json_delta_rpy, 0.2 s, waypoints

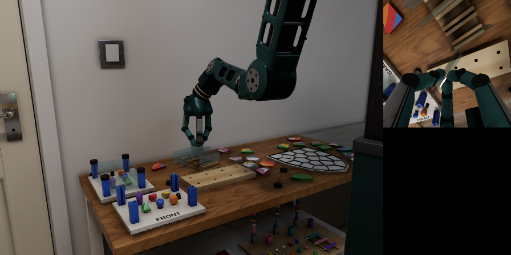R 500 -81 118, 1 2 -100, -89 -45 -2, 2, tips 0 -12 152, 7 4 151, -7 4 150. Base. Camera -234 516 381, 77 -60 -22, -62 -78 -3

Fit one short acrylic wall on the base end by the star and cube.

{"arm": {"position": {"x": -37.8, "y": 47.5, "z": 10.9}, "rotation": {"roll": 0.9, "pitch": -0.5, "yaw": 16.5}, "grip": 0.00, "thumb": {"thumb_x": 0.0, "thumb_y": 11.0, "thumb_z": -5.4}, "index": {"index_x": -9.7, "index_y": -5.8, "index_z": -5.9}, "middle": {"middle_x": 8.7, "middle_y": -4.8, "middle_z": -5.6}}}
